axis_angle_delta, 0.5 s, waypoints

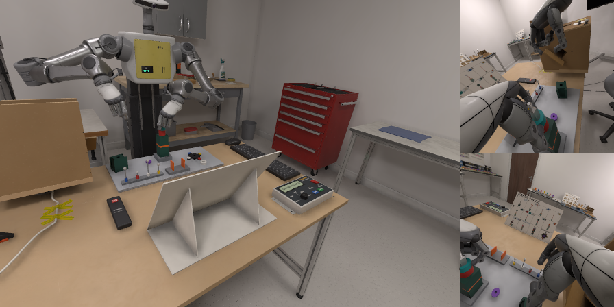R 586 -304 253, 0 26 -97, 100 0 0, 22, tips 15 24 122, 17 77 123, 7 47 80, -11 43 71. L 561 -131 176, -19 -20 -96, -71 71 -1, 14, tips 16 -29 122, 18 -71 123, 7 -48 67, -12 -47 60. Base. Camera 1585 -525 557, -70 58 -42, 60 80 10

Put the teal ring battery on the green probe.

right position: 0.0 0.0 0.0; gripper: 2.2; thumb: 0.0 0.0 0.0; index: 0.0 0.0 0.0; middle: 0.0 0.0 -0.1; ring: 0.0 0.0 -0.1
left position: 0.0 0.0 0.0; gripper: 1.6; thumb: 0.0 0.2 0.0; index: 0.0 -0.1 0.0; middle: 0.0 0.0 0.1; ring: 0.0 0.1 0.0
base: 0.0 0.0 0.0
